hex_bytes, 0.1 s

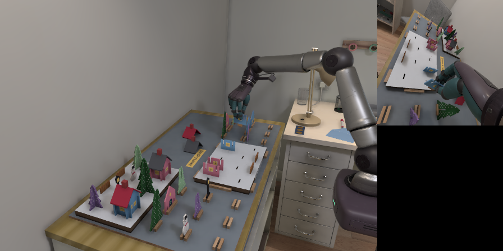R 220 479 1226, -3 100 -3, -70 -5 -71, 0, tips 15 37 124, 25 51 125, 6 52 125, -10 42 56, -22 42 51. Base. Camera 631, 0 39 92, 100 0 0

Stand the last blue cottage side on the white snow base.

7ED8618B47FA80D73AFFF800800800800800800800800800800800800800800800800800800
